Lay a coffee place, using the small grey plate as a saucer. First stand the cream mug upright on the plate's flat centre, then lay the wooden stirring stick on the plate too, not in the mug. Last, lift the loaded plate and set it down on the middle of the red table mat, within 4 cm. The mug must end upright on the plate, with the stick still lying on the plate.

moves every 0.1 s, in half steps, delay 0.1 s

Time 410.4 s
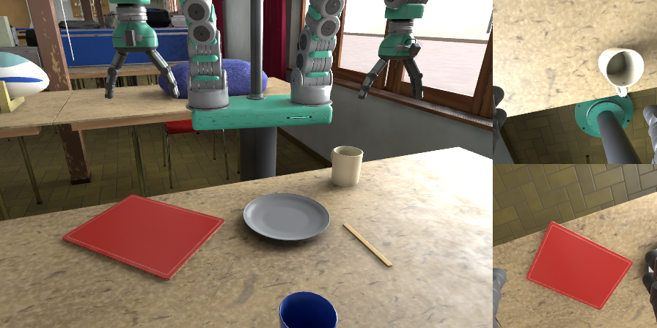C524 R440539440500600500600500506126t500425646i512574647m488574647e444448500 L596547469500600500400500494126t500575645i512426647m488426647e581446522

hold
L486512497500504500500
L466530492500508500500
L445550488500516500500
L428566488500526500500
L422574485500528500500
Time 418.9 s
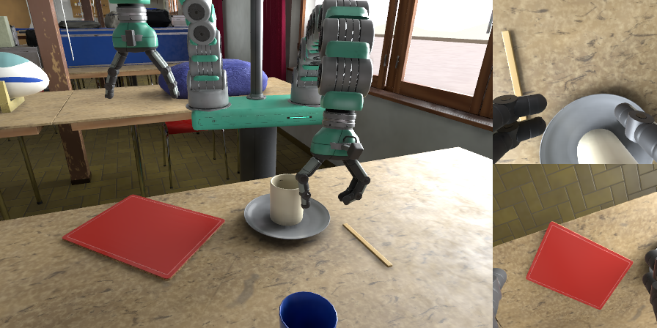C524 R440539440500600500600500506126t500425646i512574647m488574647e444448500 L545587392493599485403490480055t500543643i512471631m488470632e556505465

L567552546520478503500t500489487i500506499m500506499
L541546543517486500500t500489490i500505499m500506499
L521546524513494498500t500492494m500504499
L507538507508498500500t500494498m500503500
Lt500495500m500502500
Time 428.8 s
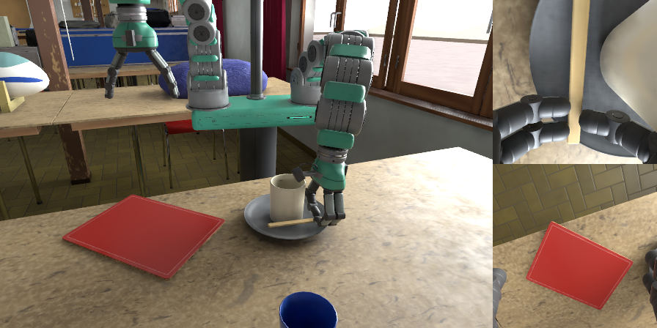C524 R440539440500600500600500506126t500425646i512574647m488574647e444448500 L539603404490599497470500595006t500512629i512488630m488488630e563518465

hold
hold
L500502500i500502499
L500504500t500499499i500501500m500501500
Lt500500499i500499500m500499500
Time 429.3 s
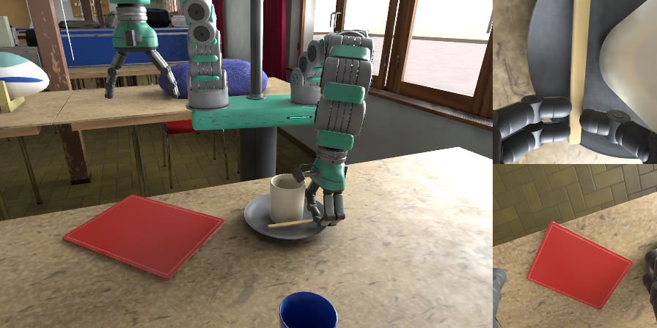C524 R440539440500600500600500506126t500425646i512574647m488574647e444448500 L539604404490599497470500595006t500513630i512489629m488489629e563518466

Lt500501499i500498500m500498500
Lt500502500i500497500m500497500
L500496500t500506501i500495501m500495501
L501480499t500505500
L506460497i500496501m500497501
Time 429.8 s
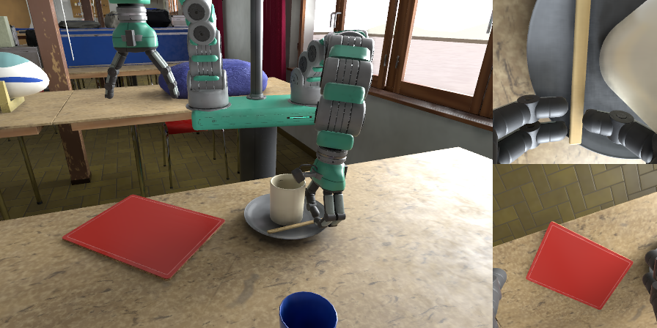C524 R440539440500600500600500506126t500425646i512574647m488574647e444448500 L539602404490599497470500595015t500517630i512485630m488485630e563518466

L517442489m500498501
L528432477
L535436470e514494483
L538450470e505494480
L522470483e500496489
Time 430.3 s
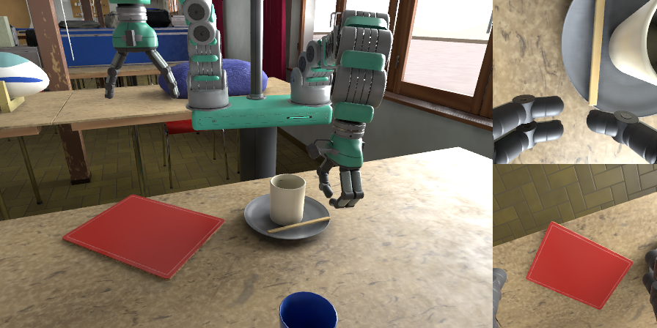C524 R440539440500600500600500506126t500425646i512574647m488574647e444448500 L547586399490599497470500595018t500518629i512483630m488483631e565513463

L508492494
hold
R500500500 L500500500
L500500500t500500501i500500501
R500500500 Lt500507507i500493507m500493506
Lt500522515i500476515m500476515
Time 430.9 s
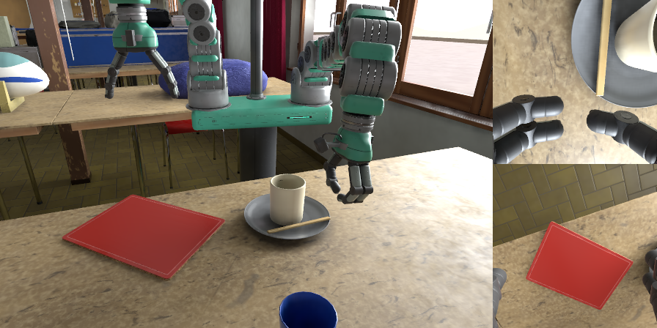C524 R440539440500600500600500506126t500425646i512574647m488574647e445448500 L548585398490599497470500595019t500519630i512482631m488483631e565514462

Lt500540516i500457516m500456516
Lt500544509i500453508m500452508
Lt500530502m500467501
Lt500516499i500484498m500484498
Lt500509498
